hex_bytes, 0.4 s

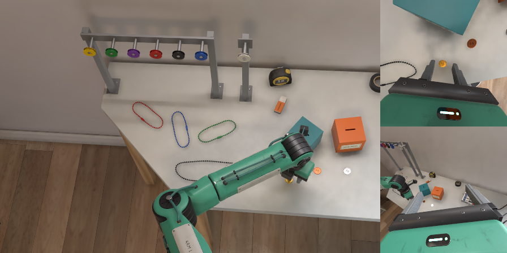R 513 1310 517, -41 40 82, 88 -6 47, 110. L 157 1640 576, 0 100 0, 85 0 -52, 45. Camera 1672, -8 91 41, 100 9 0

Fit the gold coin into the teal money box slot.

8008007FF8008008000007CF7F2866800800800979
